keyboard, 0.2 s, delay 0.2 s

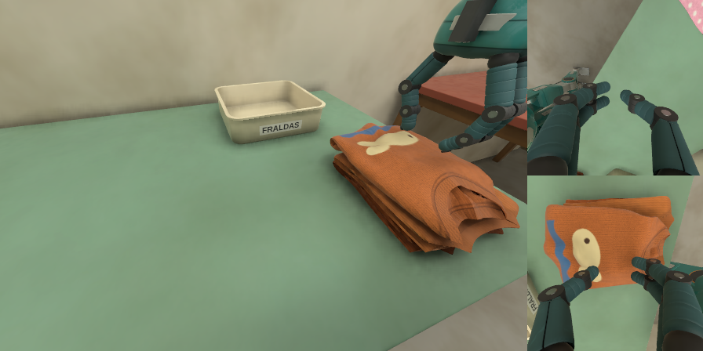R 233 126 241, 2 100 -5, 37 -5 -93, 46, tips 0 -32 145, 12 31 147, -12 30 146. L -460 46 -133, 0 100 0, -76 0 65, 14, tips 0 16 146, 12 -15 147, -12 -15 147. Base. Head -46 41. Camera 248, 0 66 75, 100 0 0

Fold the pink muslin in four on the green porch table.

R> a3 r8 w10 k2 l1 x1 L> x1
